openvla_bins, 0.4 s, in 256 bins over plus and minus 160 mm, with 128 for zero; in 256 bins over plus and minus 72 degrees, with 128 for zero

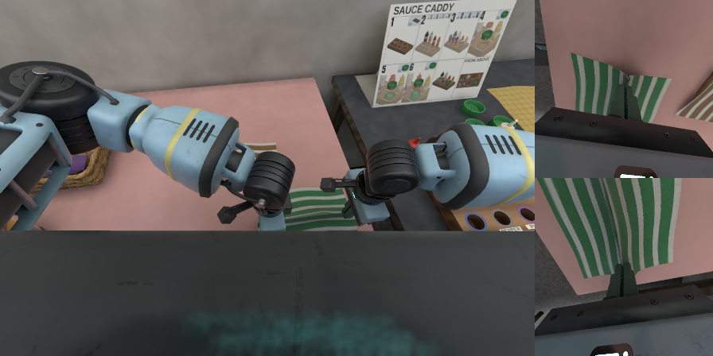R 202 87 526, -1 50 87, -14 -86 49, 2. L 2 107 514, -1 49 87, -14 -86 49, 2. Base. Head 0 60. Camera 1352, 0 -50 -87

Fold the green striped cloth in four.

129 116 98 128 127 127 9 129 115 98 128 128 128 7 128 128 128 128 128
